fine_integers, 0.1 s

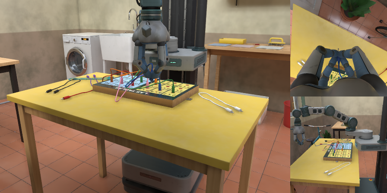R 696 220 179, 0 0 -100, -44 -90 0, 11, tips 0 -12 153, 9 0 152, 0 18 156, -17 0 156. Base. Camera 1375 547 349, -85 -44 -31, -46 89 -1
69626,21960,17887,-30547,7170,58,1085,0,-1197,15333,907,0,15227,0,1788,15577,-1727,0,15613,0,0,0

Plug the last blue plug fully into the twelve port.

69377,21991,18104,-30540,7160,1,0,0,-936,15220,341,0,14879,0,281,14795,-315,0,14847,-3684,3,-14
